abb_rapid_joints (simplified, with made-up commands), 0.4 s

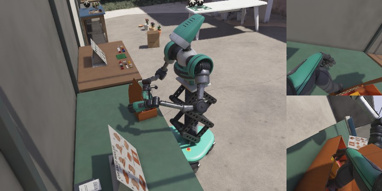R joints 21 23 -37 113 43 -63 -55, 446 11 39, 45 6 -89, -1 100 7, 71, tips 15 3 124, 26 89 126, 7 90 125, -10 40 66, -21 39 60. L joints 27 34 -14 100 70 -53 30, 575 132 172, 5 -80 -59, -100 0 -9, 65, tips 15 -5 124, 21 -84 126, 4 -85 126, -13 -85 121, -27 -87 109. Torso joints 252. Base. Camera 951 1484 1122, -27 -81 -53, -93 37 -8
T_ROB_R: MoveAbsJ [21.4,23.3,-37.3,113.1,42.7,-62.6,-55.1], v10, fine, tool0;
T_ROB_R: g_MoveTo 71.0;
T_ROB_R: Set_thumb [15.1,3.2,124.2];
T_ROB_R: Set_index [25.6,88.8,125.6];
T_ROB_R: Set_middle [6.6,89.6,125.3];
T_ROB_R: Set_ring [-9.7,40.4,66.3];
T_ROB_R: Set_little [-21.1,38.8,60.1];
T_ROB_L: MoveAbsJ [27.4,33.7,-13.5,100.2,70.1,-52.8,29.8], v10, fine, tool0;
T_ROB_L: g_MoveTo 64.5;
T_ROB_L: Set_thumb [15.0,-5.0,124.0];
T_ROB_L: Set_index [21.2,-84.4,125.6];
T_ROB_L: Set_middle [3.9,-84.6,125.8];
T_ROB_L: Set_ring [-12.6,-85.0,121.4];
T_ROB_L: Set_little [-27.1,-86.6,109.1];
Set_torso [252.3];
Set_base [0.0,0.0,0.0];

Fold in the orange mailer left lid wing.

T_ROB_R: MoveAbsJ [29.2,18.4,-35.9,101.8,52.5,-75.8,-52.5], v150, fine, tool0;
T_ROB_R: g_MoveTo 54.6;
T_ROB_R: Set_thumb [15.6,3.1,124.2];
T_ROB_R: Set_index [27.7,74.2,125.5];
T_ROB_R: Set_middle [6.6,89.5,125.3];
T_ROB_R: Set_ring [-9.7,40.4,66.4];
T_ROB_R: Set_little [-20.8,38.7,60.1];
T_ROB_L: MoveAbsJ [33.7,33.6,-12.9,89.4,76.2,-56.6,23.5], v150, fine, tool0;
T_ROB_L: g_MoveTo 60.9;
T_ROB_L: Set_thumb [15.0,-8.3,124.8];
T_ROB_L: Set_index [21.2,-84.6,125.6];
T_ROB_L: Set_middle [3.9,-84.7,125.8];
T_ROB_L: Set_ring [-12.6,-85.2,121.4];
T_ROB_L: Set_little [-27.9,-86.3,109.0];
Set_base [0.2,0.1,0.0];
